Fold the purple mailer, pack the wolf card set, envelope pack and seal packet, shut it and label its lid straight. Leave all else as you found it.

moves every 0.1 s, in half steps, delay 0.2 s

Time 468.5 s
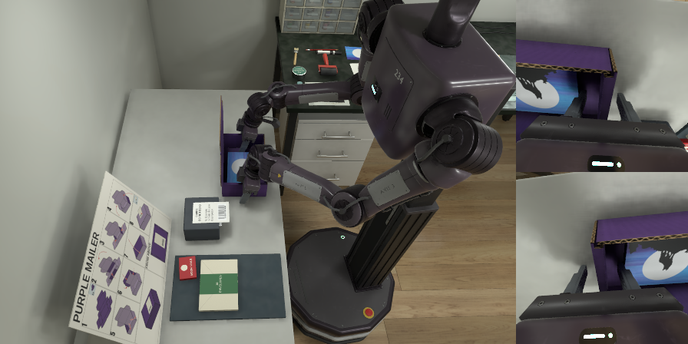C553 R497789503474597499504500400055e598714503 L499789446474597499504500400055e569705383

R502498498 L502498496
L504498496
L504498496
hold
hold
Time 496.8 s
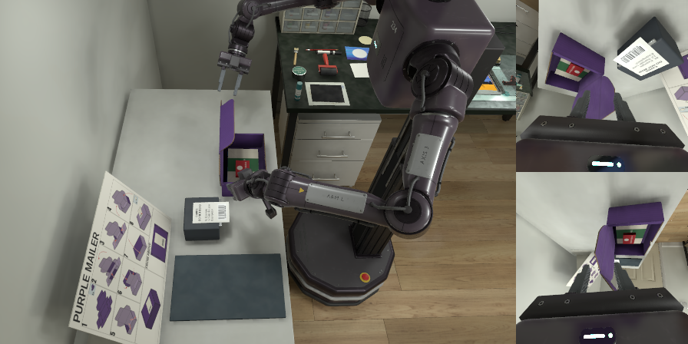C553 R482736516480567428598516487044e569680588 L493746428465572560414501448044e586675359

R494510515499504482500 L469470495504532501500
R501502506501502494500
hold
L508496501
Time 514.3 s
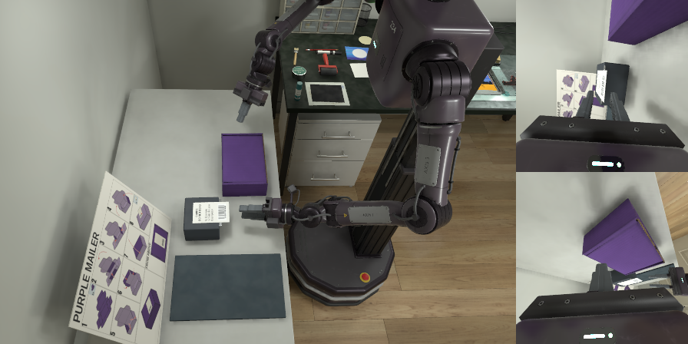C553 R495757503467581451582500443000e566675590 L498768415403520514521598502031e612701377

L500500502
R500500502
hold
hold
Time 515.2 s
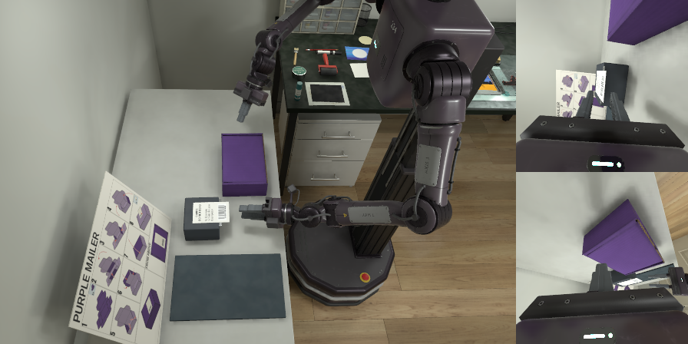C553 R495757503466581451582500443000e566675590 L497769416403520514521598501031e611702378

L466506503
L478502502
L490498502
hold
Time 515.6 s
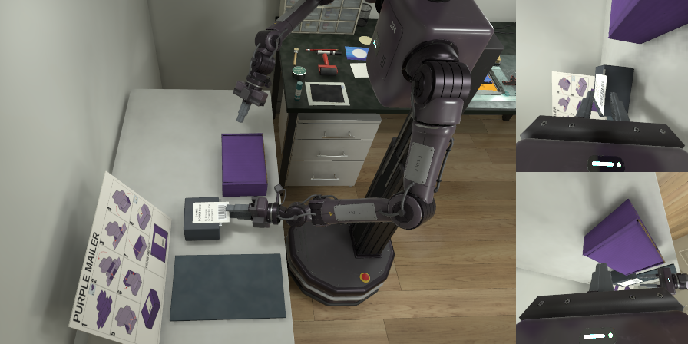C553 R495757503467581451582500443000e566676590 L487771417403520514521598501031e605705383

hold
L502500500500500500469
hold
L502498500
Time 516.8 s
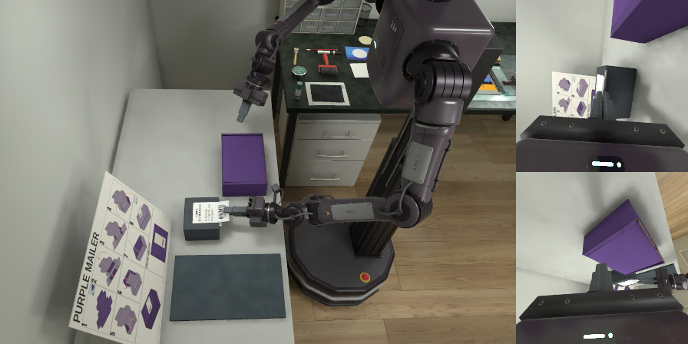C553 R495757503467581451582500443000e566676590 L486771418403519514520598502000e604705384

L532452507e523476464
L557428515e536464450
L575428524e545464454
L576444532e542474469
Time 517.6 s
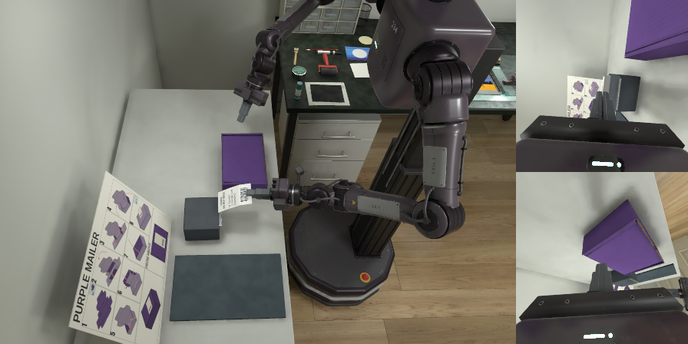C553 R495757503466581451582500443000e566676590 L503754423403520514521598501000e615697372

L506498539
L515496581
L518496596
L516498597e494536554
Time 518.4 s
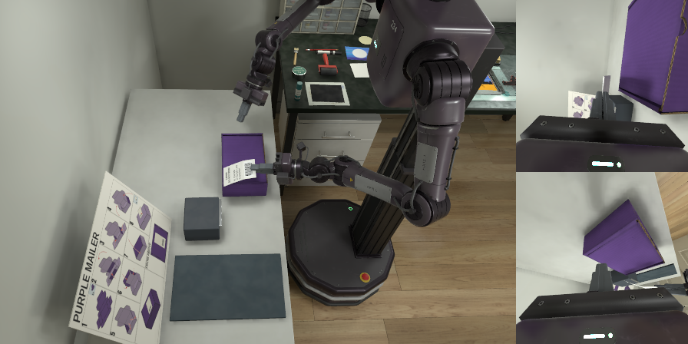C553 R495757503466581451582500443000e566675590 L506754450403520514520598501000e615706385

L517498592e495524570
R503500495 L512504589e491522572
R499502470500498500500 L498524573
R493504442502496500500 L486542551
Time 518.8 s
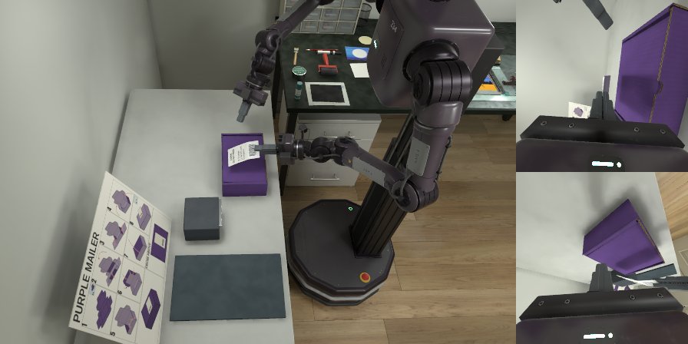C553 R495757503466581451582500443000e566675590 L509753471403520514520598501000e614712400

R491506429502494500500 L492546524
R491506429502496500500 L503542504
R493508432502496500500 L512534496
R494512436502496500500 L514528500
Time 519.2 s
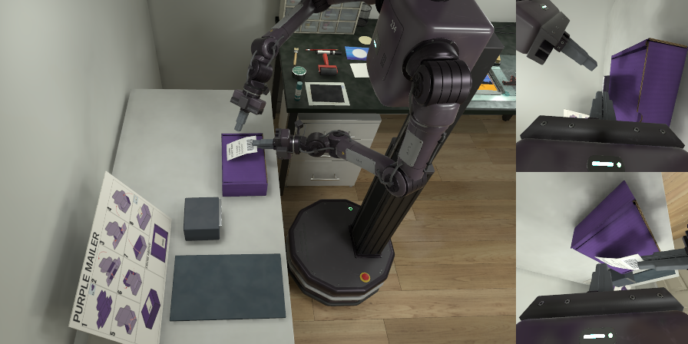C553 R493759492468581451584500446000e561679583 L507762481403520514520598501000e611715414

R491530455e472516452 L512522500
R486546476 L508516499
R490546489500500500500 L504508499
R499536496
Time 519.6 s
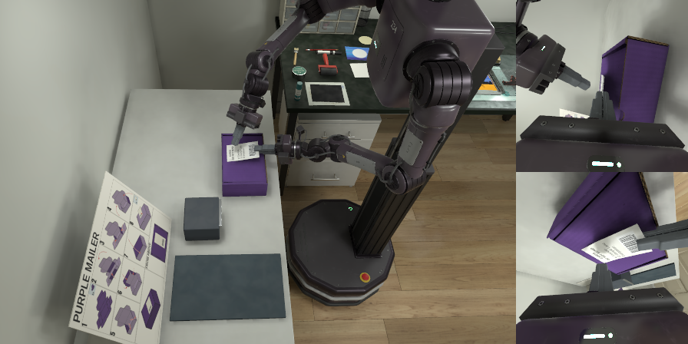C553 R491764480470582451585500448000e555683573 L509768480403520514520598501000e612716417

R502522500
R504514499
R504508499 L504496497
L504494497500500500512
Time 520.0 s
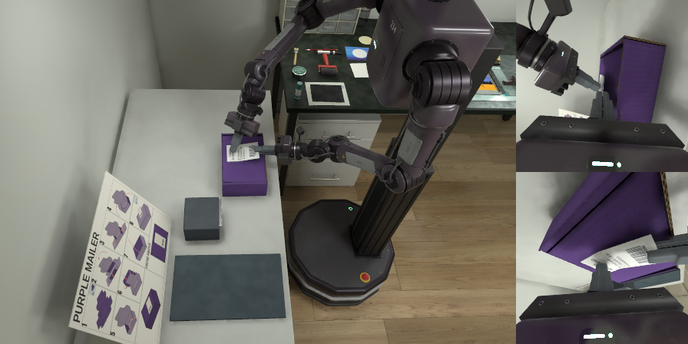C553 R489771479470582451585500448000e554686569 L509769481403520514520598502000e612716417

hold
hold
hold
hold
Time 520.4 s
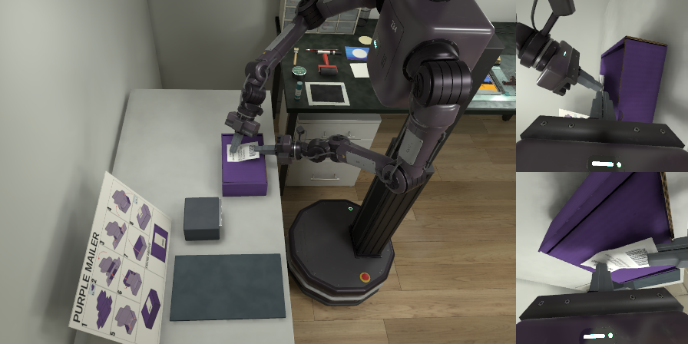C553 R490771479470582451585500448000e555687568 L509768481403520514521598501000e612716417

hold
L502498500
L506496501
L516492499
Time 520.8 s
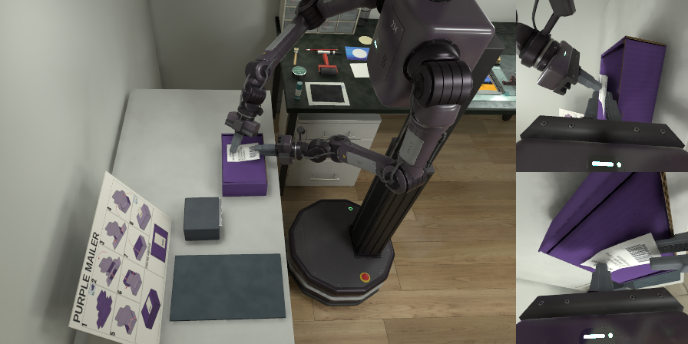C553 R490771479470582451585500448000e555687568 L510768480403520514521598501012e612716417

L530490499
R504504497 L540488496e517496481
R506492499 L548480470501500496500
R512480498 L551474441500500490500
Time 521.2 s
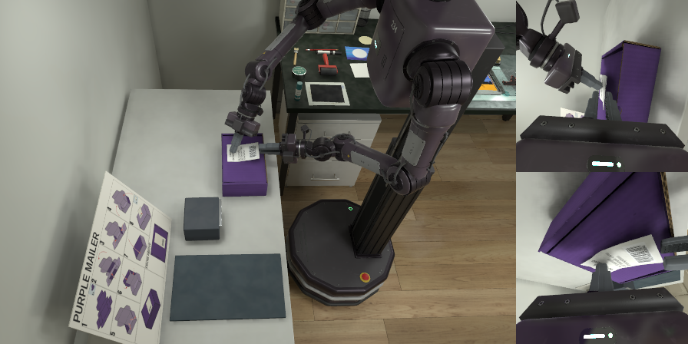C553 R490771479470582451585500448000e555687568 L514767481403520514521598501012e614716416

R534480499 L535474417500500490500
R557494501 L515476402501500494500e513468407
R547514503 L504478398501500496500e503462408
R518524501 L498480401501500496538e502458413
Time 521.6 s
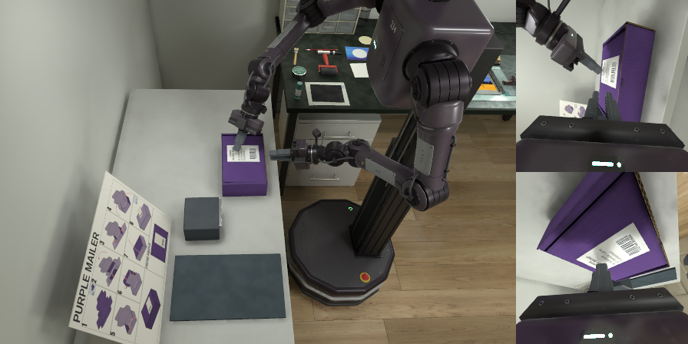C553 R495769479470582451585500448000e556686571 L522762467405527514527596502012e621712401

R506518501 L484482403501500494500e496456422
R502502500 L469484406501500494500e487456429
R506490501 L455488410499500494500e478460439
R512478502 L446490414499500494500e473462448
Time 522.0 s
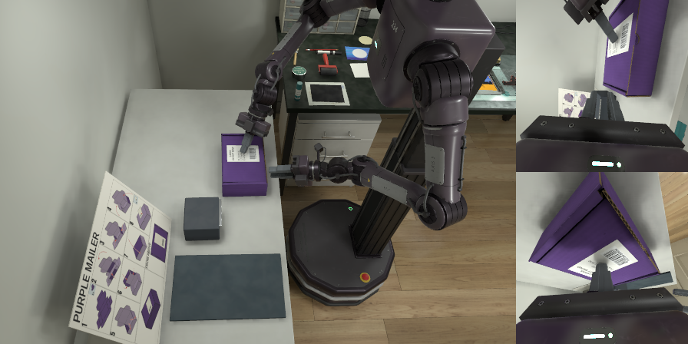C553 R499771479469582451585500448000e559687573 L520757445406531515531595502026e622702381

R533480503 L442488418501500494500e470462454
R553494504 L447490425501500494500e474464462
R547512503 L468492452e482480479
R523524502
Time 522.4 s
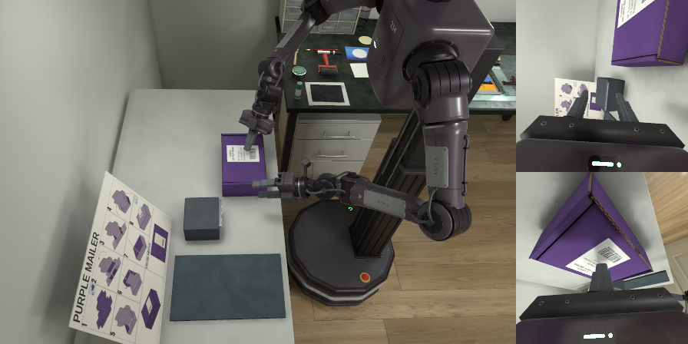C553 R504769480470582451585500448000e560686576 L508756426408535515536593503050e617693369

R509518503
R502502502
R502484502
R501464504
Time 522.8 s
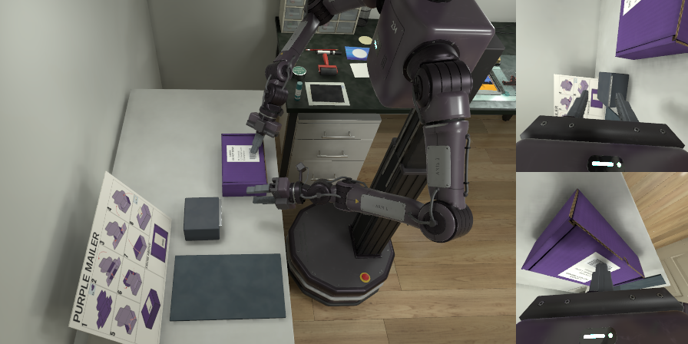C553 R508772480470582451585500448000e563688577 L505755422408536515537593503050e615691366

R491444518498502500500
R484436539498506502540e501464534
R472448563496508503540
R462468581494510503540
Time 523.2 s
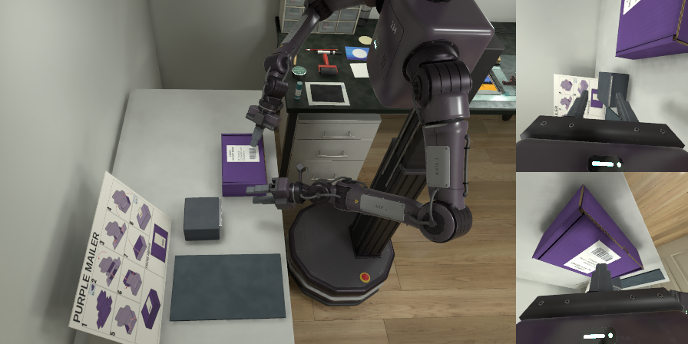C553 R507763483469581451585500447000e563685580 L505755422408536515537593503050e615691366

R460480590494512503540
R460482590495514505540
R457482588495514505527
R462482581494512503500
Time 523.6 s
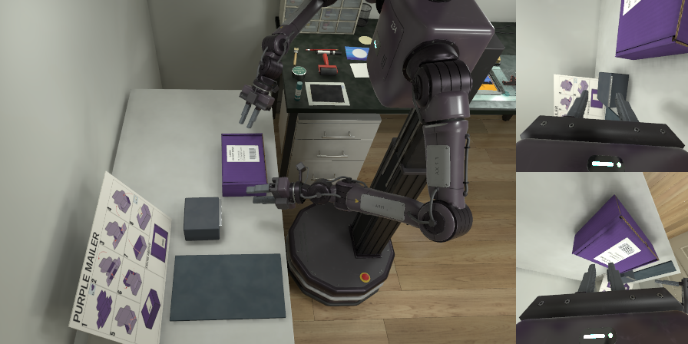C553 R498756500463579451580500440030e568677590 L505755422408536515537593503050e615691366

R476486551496508503500
R495496517
L502500498
hold
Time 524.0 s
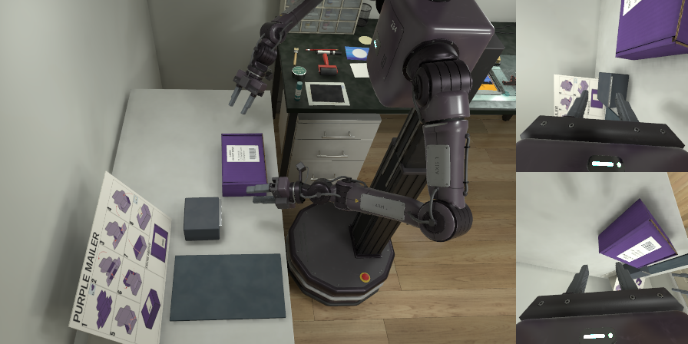C553 R492753514458576451575500434050e573672596 L505755423408536515537593503050e615691366

hold
hold
R504498499
hold
hold
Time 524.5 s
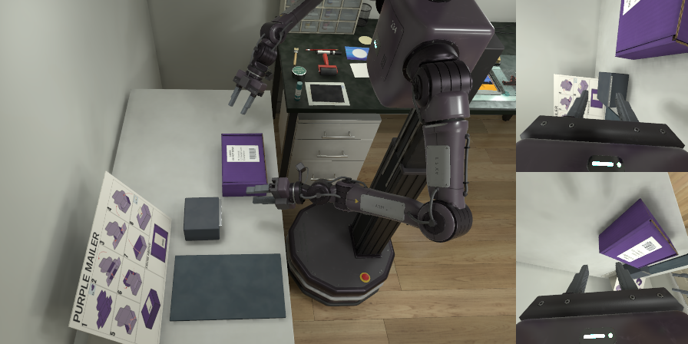C553 R492753514457577452575500434050e573672596 L505755422408536515537593503050e615691366

hold
hold
hold
hold
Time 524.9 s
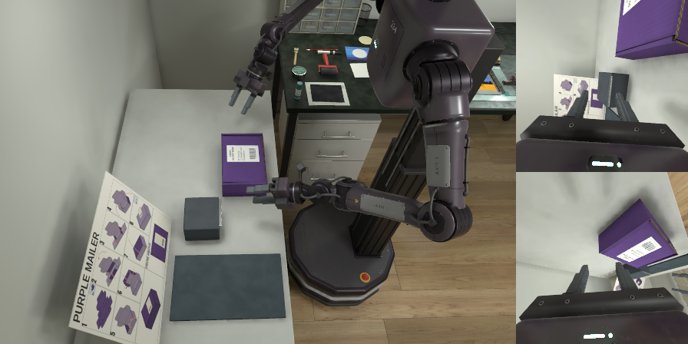C553 R492753514457576452575500434050e573672596 L505755422408536515537593503050e615691366

hold
hold
hold
hold
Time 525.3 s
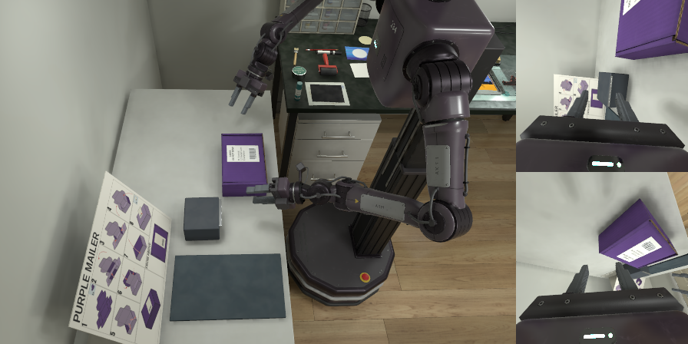C553 R492753514457577452575500434050e573672596 L505755422408536515537593503050e615691366

done
